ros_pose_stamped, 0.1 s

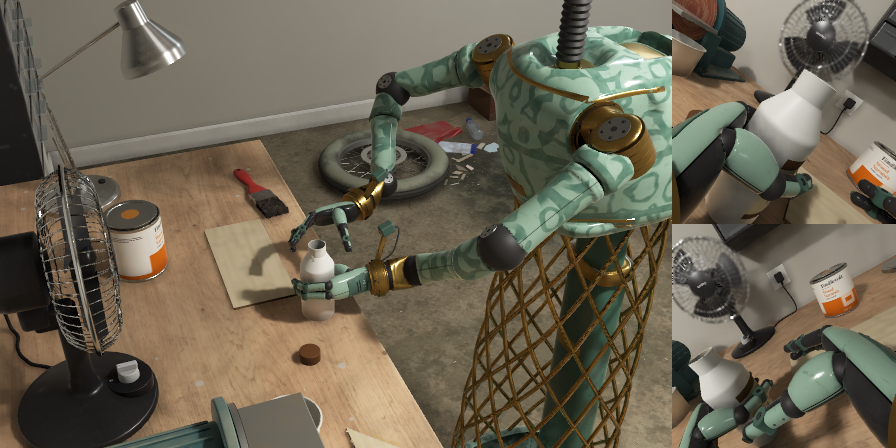R 469 -76 90, 44 86 -26, 89 -46 0, 81, tips 13 -10 103, 18 89 104, 3 90 105. L 520 -24 69, 69 -71 -14, -72 -69 -5, 33, tips 13 -11 103, 16 -60 103, 4 -52 105. Camera 807 1010 881, -27 -79 -55, -94 33 -2
right_pose: {position: {x: 0.4692, y: -0.0759, z: 0.0902}, orientation: {x: -0.677, y: -0.412, z: -0.519, w: 0.319}}
right_gripper: {position: 0.0806}
right_thumb: {thumb_x: 0.0126, thumb_y: -0.0104, thumb_z: 0.1033}
right_index: {index_x: 0.0178, index_y: 0.0890, index_z: 0.1043}
right_middle: {middle_x: 0.0034, middle_y: 0.0896, middle_z: 0.1053}
left_pose: {position: {x: 0.5202, y: -0.0243, z: 0.0691}, orientation: {x: 0.688, y: -0.311, z: 0.610, w: 0.242}}
left_gripper: {position: 0.0330}
left_thumb: {thumb_x: 0.0134, thumb_y: -0.0107, thumb_z: 0.1031}
left_index: {index_x: 0.0159, index_y: -0.0600, index_z: 0.1028}
left_middle: {middle_x: 0.0036, middle_y: -0.0525, middle_z: 0.1049}

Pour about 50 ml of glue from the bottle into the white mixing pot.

right_pose: {position: {x: 0.4690, y: -0.0761, z: 0.0902}, orientation: {x: -0.677, y: -0.412, z: -0.519, w: 0.319}}
right_thumb: {thumb_x: 0.0126, thumb_y: -0.0103, thumb_z: 0.1033}
left_pose: {position: {x: 0.5198, y: -0.0244, z: 0.0690}, orientation: {x: 0.687, y: -0.311, z: 0.610, w: 0.242}}
left_gripper: {position: 0.0687}
left_thumb: {thumb_x: 0.0129, thumb_y: 0.0059, thumb_z: 0.1036}
left_index: {index_x: 0.0175, index_y: -0.0831, index_z: 0.1043}
left_middle: {middle_x: 0.0036, middle_y: -0.0803, middle_z: 0.1044}
